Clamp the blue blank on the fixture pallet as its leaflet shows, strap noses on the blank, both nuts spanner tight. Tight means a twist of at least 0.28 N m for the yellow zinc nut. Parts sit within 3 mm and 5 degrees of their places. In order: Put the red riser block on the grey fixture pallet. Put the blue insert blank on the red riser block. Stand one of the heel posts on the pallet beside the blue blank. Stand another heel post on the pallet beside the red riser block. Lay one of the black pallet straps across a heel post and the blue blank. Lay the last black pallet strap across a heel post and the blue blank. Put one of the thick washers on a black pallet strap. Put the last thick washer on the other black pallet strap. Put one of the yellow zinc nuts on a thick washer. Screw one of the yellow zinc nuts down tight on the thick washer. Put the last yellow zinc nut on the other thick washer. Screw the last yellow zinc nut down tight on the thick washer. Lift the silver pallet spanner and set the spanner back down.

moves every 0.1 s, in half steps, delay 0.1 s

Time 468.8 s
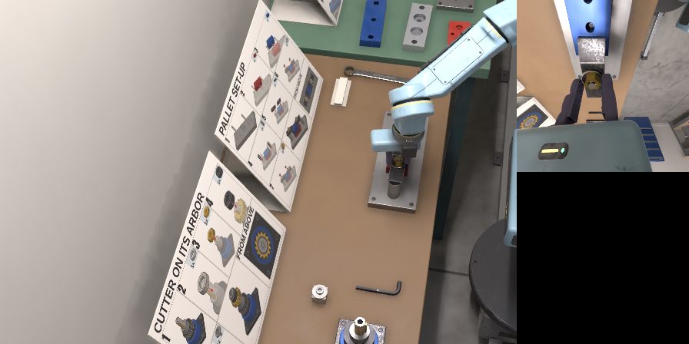C554 R561883525500600500599500511029e628799559

R491500505500440500471
R493500499498466499500
hold
hold
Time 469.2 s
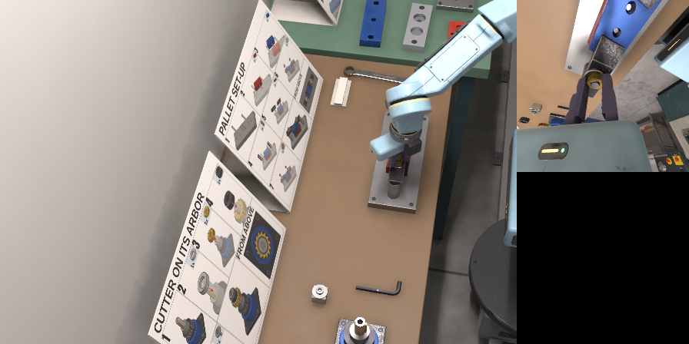C554 R560883526500600500588500548019e626800562

hold
hold
hold
hold
R503500500500506500500
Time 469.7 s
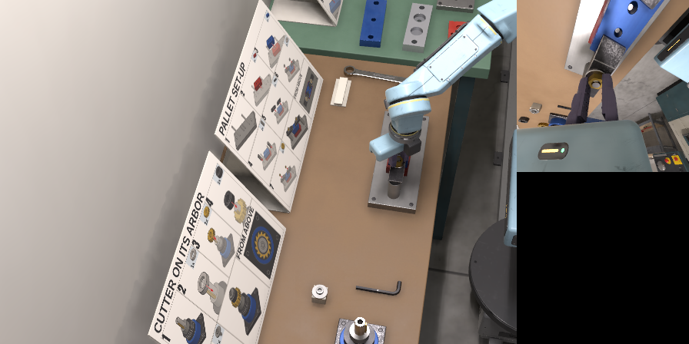C554 R559883526500600500588500548018e626800562

R503500500500516500500
R503500497500536500500
R503500497500556500500
R504500495502566501500
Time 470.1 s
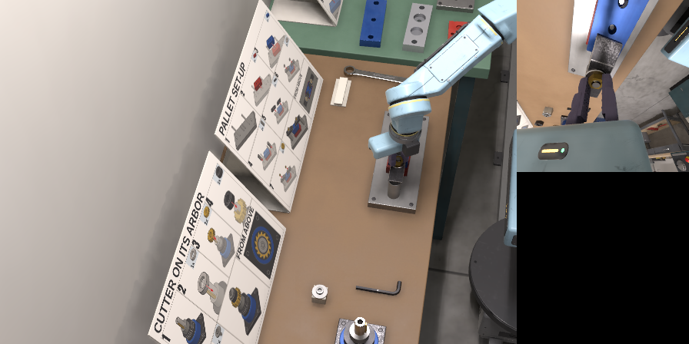C554 R560883526500600500595500530018e626800562

R503500497502564501500
R503500497500548500500
R502500501500482500500
R500500503
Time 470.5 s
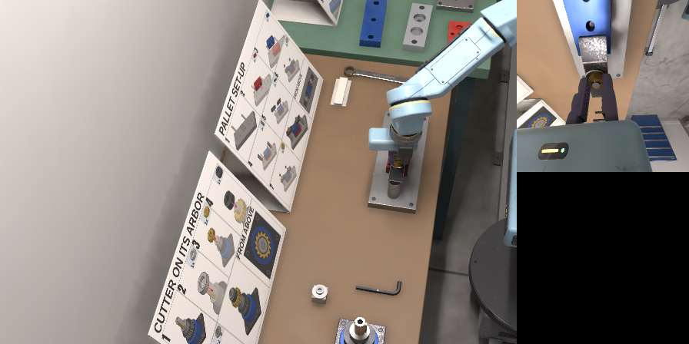C554 R560883525500600500600500495018e627800559

hold
hold
hold
R500500500500500500515
R500500500500500500509
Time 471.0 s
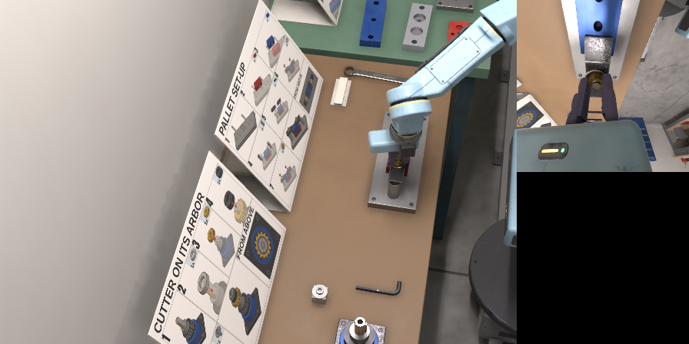C554 R560883525499600500600501508018e627800560

hold
hold
R500500500
R503498500
R504494501
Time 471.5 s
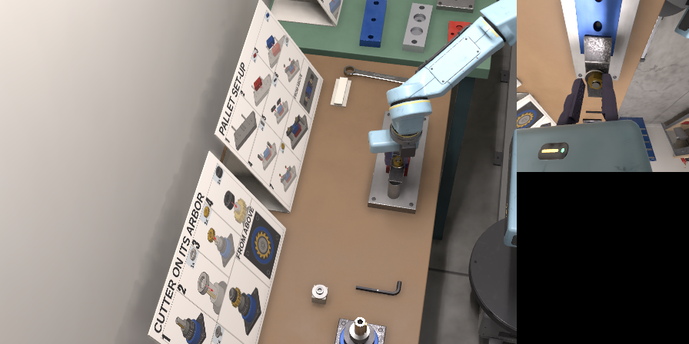C554 R560883525500600500600500508027e627800560

R503482505500504500500
R499474517502514501500
R492470543503532500500
R489472569504548498503
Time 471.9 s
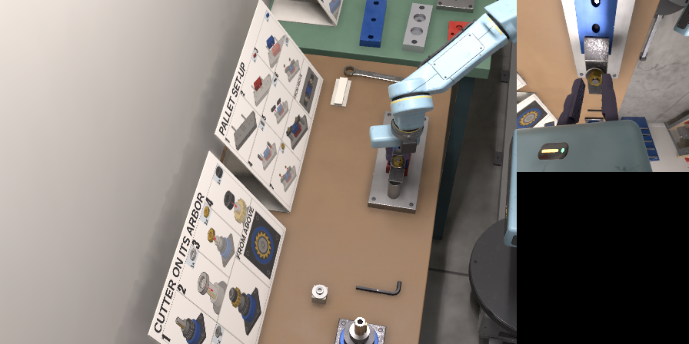C554 R560879527499600500600501503027e630799560

R491480589507558498500
R497488600507566498500
R498496602505566497500
R499504601505564497500
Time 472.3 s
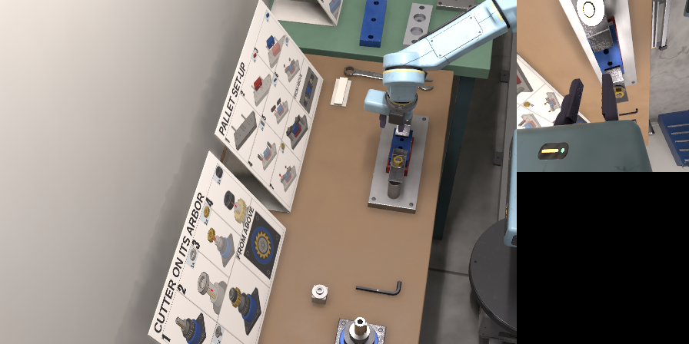C554 R558875545502600504592500461030e633798562

R502512603507566495500
R505516600507564495500
R504520598504564495500
R507526597504564495500
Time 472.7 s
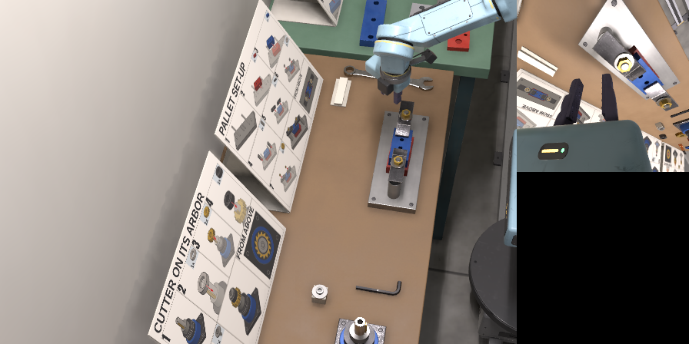C554 R559877568507600506562500422030e632798567

R508532596504564493500
R509538591502562494500
R511546587502562494500
R513550578501558493500
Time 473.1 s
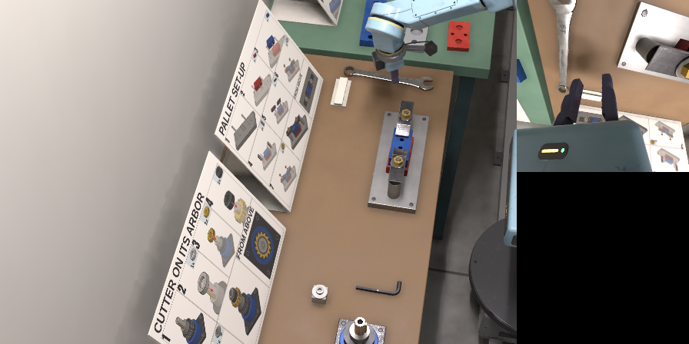C554 R560884589514599502518500402030e627801573

R510552563500548494500
R511548546500538497500
R508538525501524498500
R504526511501512498500
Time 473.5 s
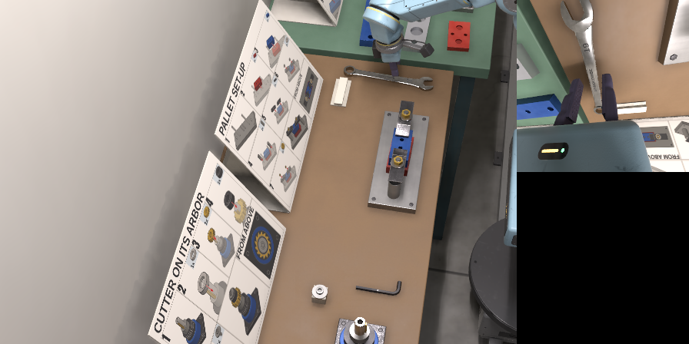C554 R563895603518598496480500402030e621805580

R502512504
hold
hold
hold
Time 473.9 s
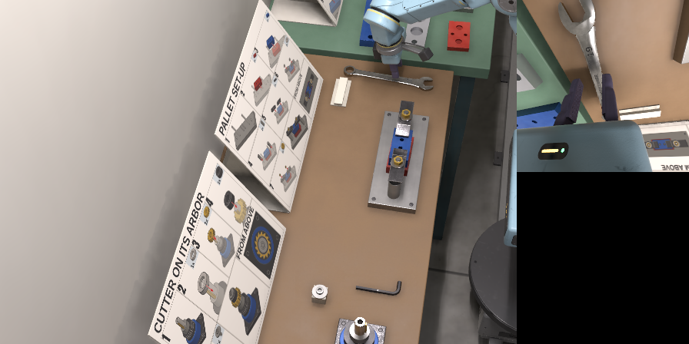C554 R563898605519598495474500403030e619806581

R500510500
R499520502499500502500
R499528502
R499532502
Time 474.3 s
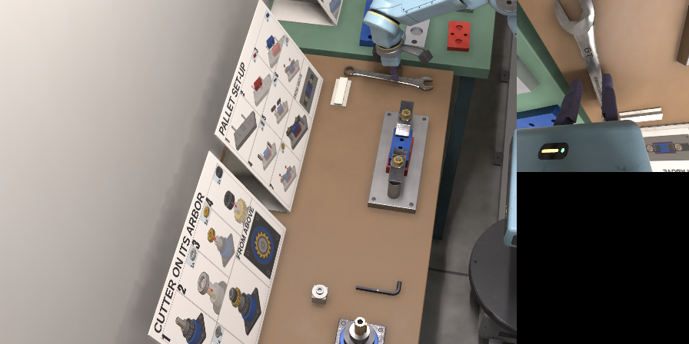C554 R563901605518598495474500403030e618807582

R499528502
R500520503500500500470
R502510504
hold
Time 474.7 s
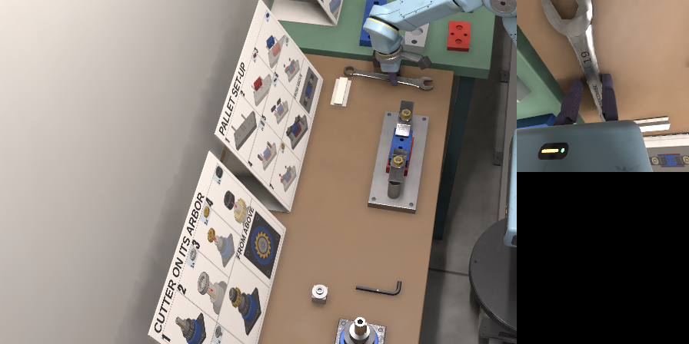C554 R563907606518598495474500403028e616809583

R500500503
hold
hold
hold
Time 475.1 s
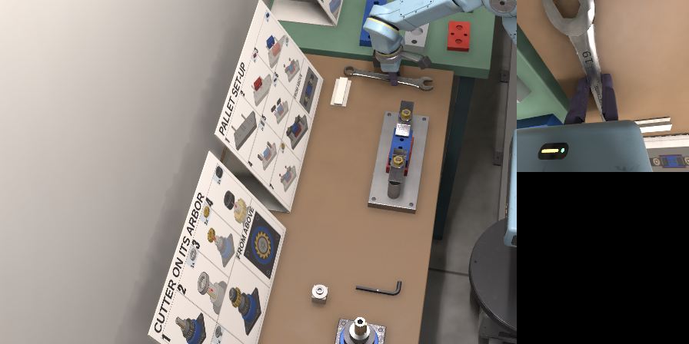C554 R563907606518598495474500403020e616809584

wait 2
R498484496
R493466489
R486446473
R479436459
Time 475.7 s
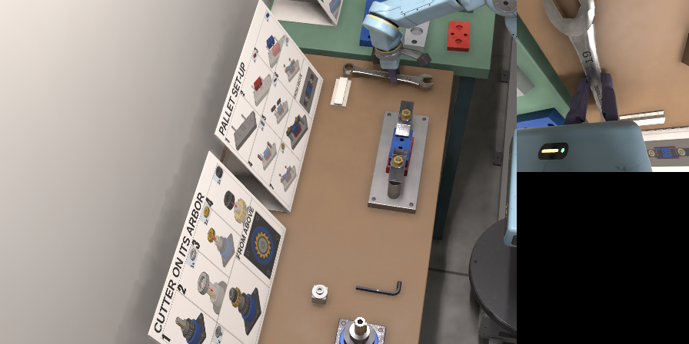C554 R562902604518598495474500403020e617808582

R470430449500504500500
R466434440500508500500
R463440435500510500500
R464446434500514500500
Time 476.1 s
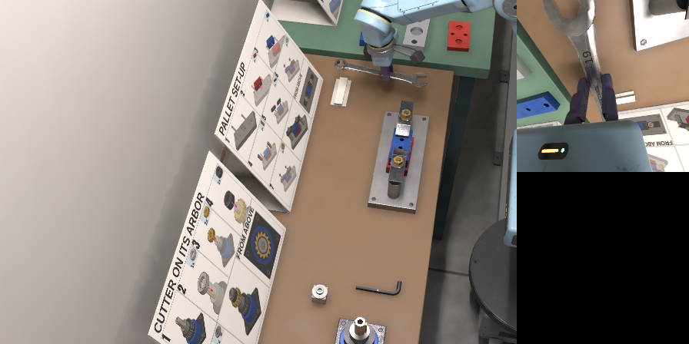C554 R556887592518598494470500404020e620805576

R461452428498518499500
R459458424498520499500
R461466423500520500500
R460470420500522500500
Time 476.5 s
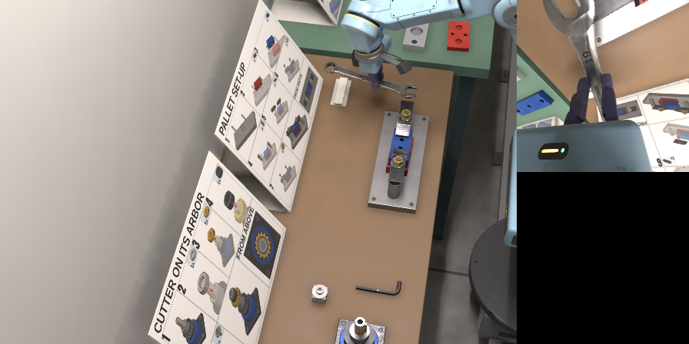C554 R547877576517598492457500410020e617805570

R462478418500522500500
R461488415500522500500
R464500412500520500500
R467510415499518502500
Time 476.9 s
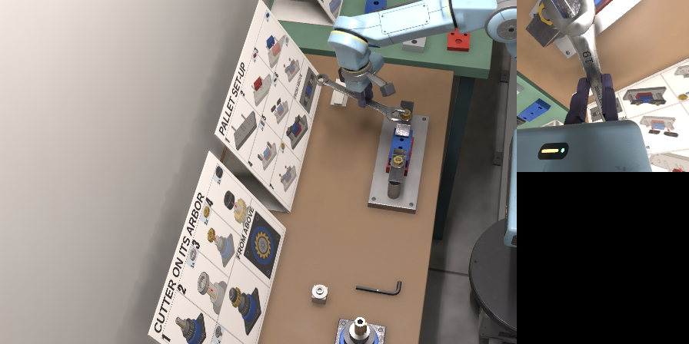C554 R539873558516598489443500418020e612808564

R475522421499514502500
R484528435500508500500
R490528455
R496524473
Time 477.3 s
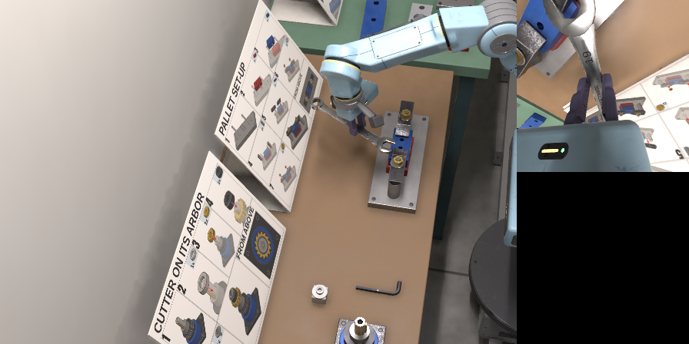C554 R534878541515598488436500424020e607812557

R500512487
hold
hold
R502500501
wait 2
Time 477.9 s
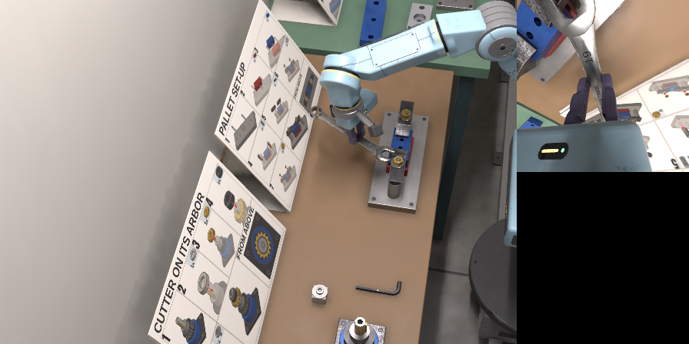C554 R534881539515598487436500423020e605812555

R501500498
R504502498
R505504497497502500500
R505504497
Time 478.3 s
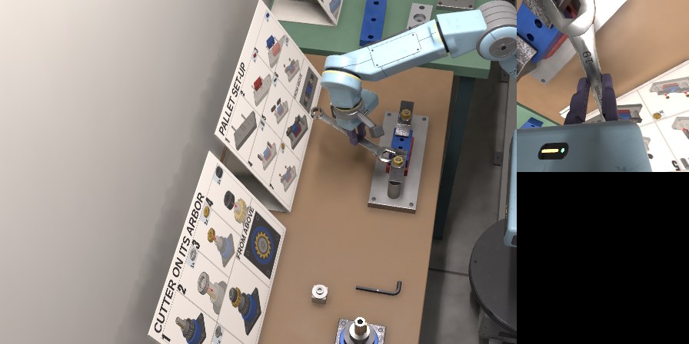C554 R535881538515598487436500424020e606812555

R505504497
R507504498
R507502498
R508500496
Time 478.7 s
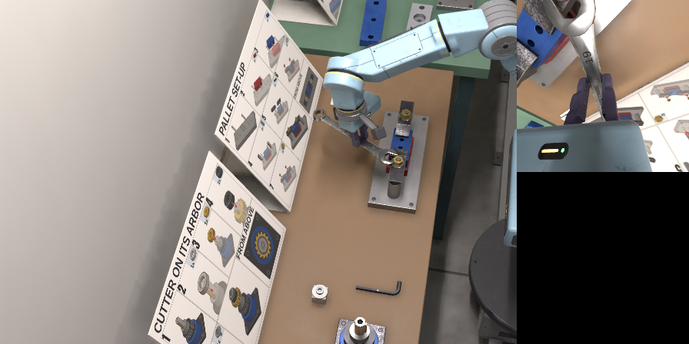C554 R536883538515598486435499424020e607812555

R511500493
R509498495
R508498496
R509498495
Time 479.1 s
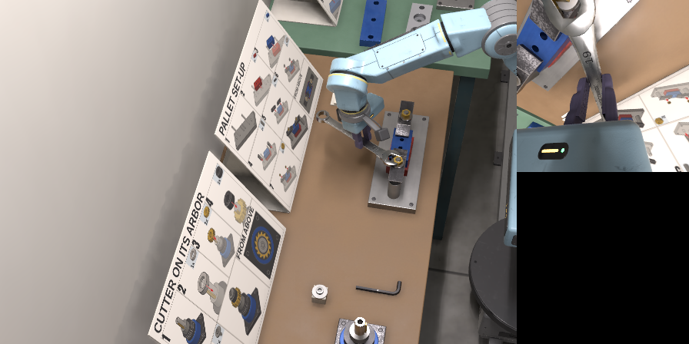C554 R538883537515598486435499424020e608811555

R509500495
R508500496
R508498496
R510498498
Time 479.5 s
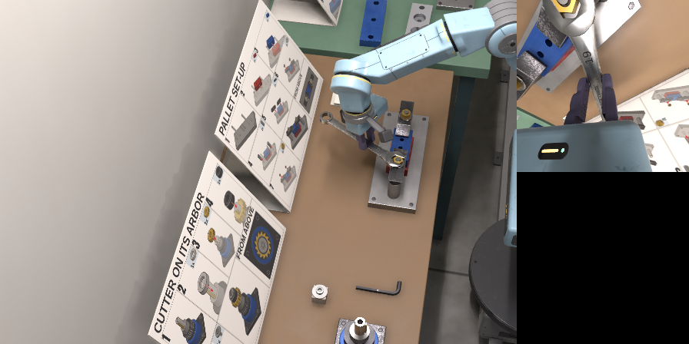C554 R540883536515598486435499424020e610810555

R509498502500506500500
R508498506500510500500
R508498506501512498500
R509500508500512497500
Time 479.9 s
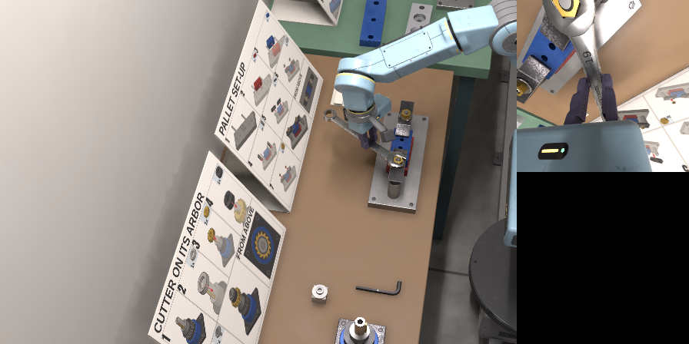C554 R541882537513598486431499428020e611808555

R509500508498514499500
R509500508500514497500
R510498506501512498500
R510498506500512500500
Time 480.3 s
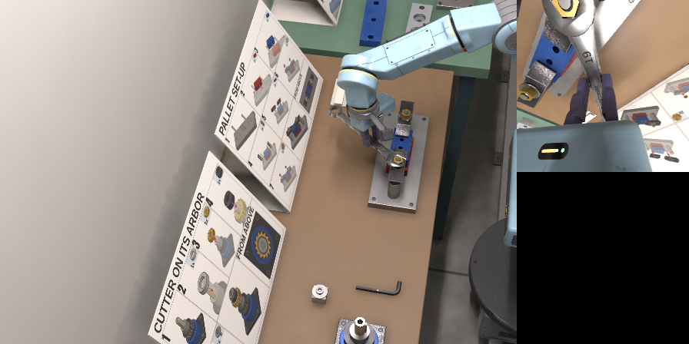C554 R542883538512598484424499435020e613807555

R510500506498514499500
R510500506500514497500
R510500506500514497500
R512498507500514497500
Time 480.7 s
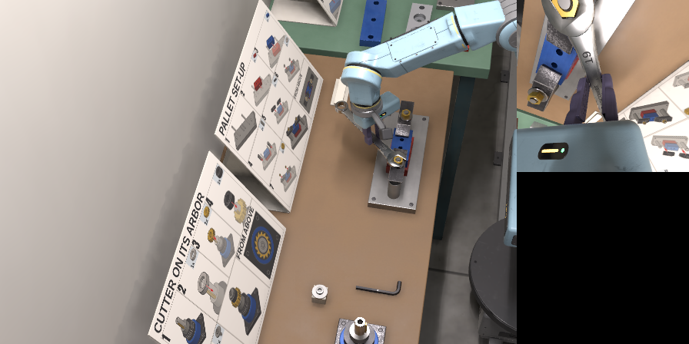C554 R543883540510598483418499443020e615806556

R512498507500514497500
R513498506498514499500
R513498506498514499500
R513498506500512497500
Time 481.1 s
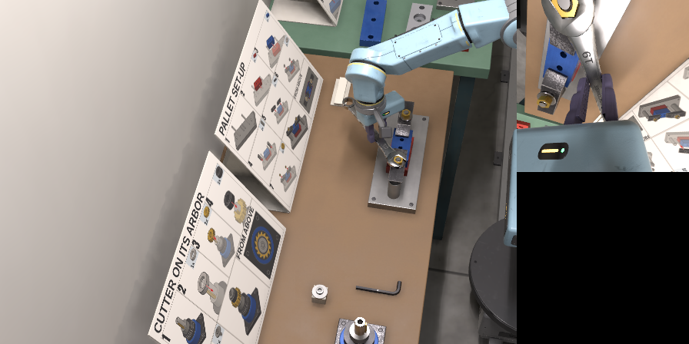C554 R545883541508598482412498452020e617805556

R512498505500512497500
R513500506500514497500
R513500506500514497500
R513500506500512497500
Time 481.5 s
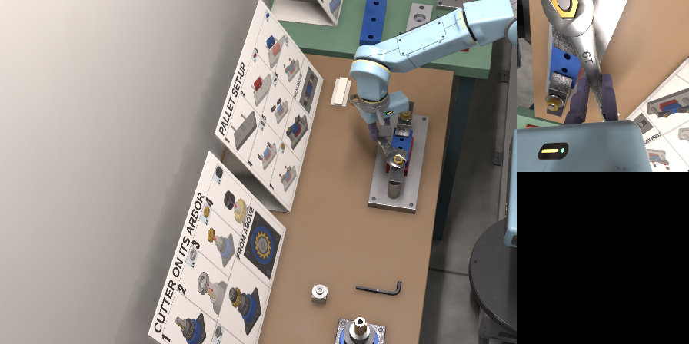C554 R546883542507598481408499461020e619804556

R510500503500508497500
hold
hold
R501498498500492497500
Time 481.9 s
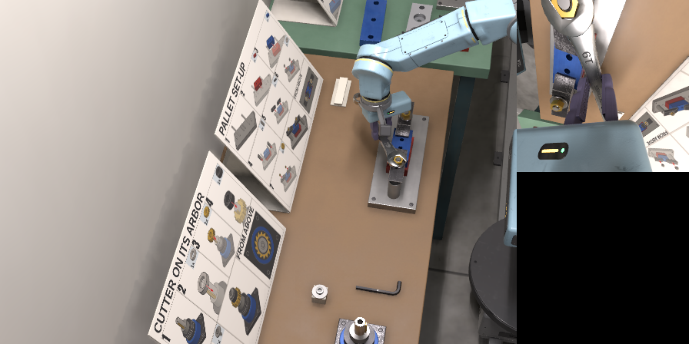C554 R547883542506598481407499464020e621803556

R497498495500486497500
R495500496500488500500
R496500502500494500500
R490498515
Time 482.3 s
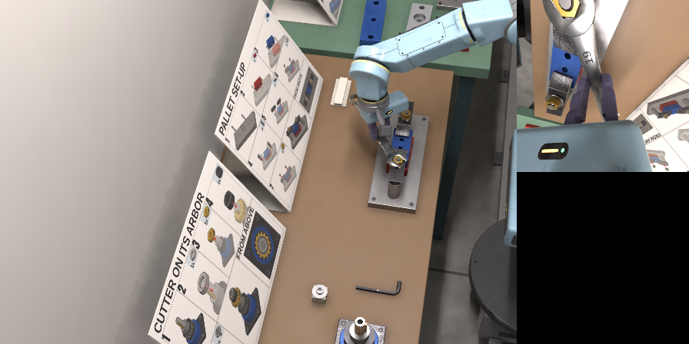C554 R546883542507598481409499458020e619804556

R481496526
R480486533
R483478546503498503500
R494474563500494500500
